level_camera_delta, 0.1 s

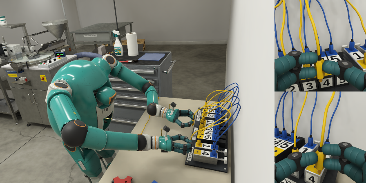R 181 630 754, 99 12 2, 3 -13 -99, 5, tips 0 -12 129, 12 10 131, -12 11 131. L 234 635 927, 87 11 -48, -49 14 -86, 6, tips 0 11 129, 12 -11 131, -12 -12 130. Base. Camera 737, -4 43 90, 100 10 0

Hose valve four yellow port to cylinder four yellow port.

R515507504500501497495t500516489i500486492m500485492 L510509483498475501494t500479484i500518488m500519488 B500500500
